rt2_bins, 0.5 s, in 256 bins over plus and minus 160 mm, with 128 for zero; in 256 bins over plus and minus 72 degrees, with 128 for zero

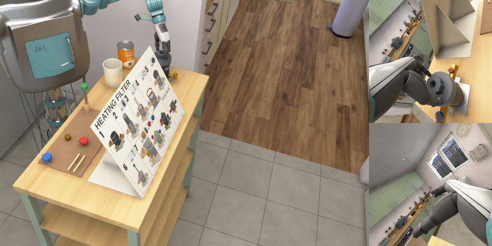R 414 -378 526, 66 75 -6, 75 -65 14, 96, tips 15 -12 123, 21 106 124, 4 106 125. L 381 429 160, -1 1 -100, -100 2 1, 41, tips 15 -8 124, 15 -86 126, 7 -44 74. Base. Camera 1568 -367 1126, -55 45 -70, 57 82 8

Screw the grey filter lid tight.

0 128 128 128 128 128 128 0 128 128 128 128 128 128 128 128 128 128 129 127 128 128 202 159 128 124 128 128 132 128 128 128 128 128 128 128
